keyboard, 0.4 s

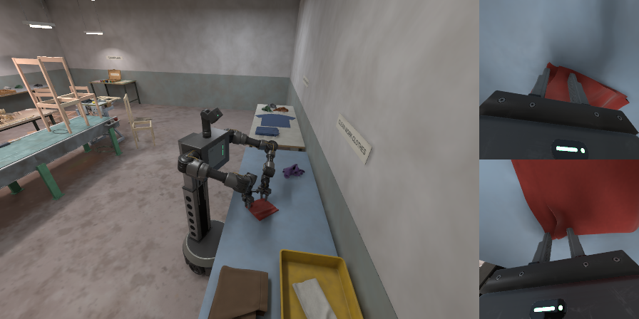R 88 1166 1228, 1 100 -2, 57 -2 -82, 31. L 232 1165 1326, 1 100 -1, 76 -2 -65, 36. Base. Camera 1180, 1 50 86, 100 -2 0

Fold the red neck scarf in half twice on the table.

R> a2 w3 x6 L> a4 w3 x6
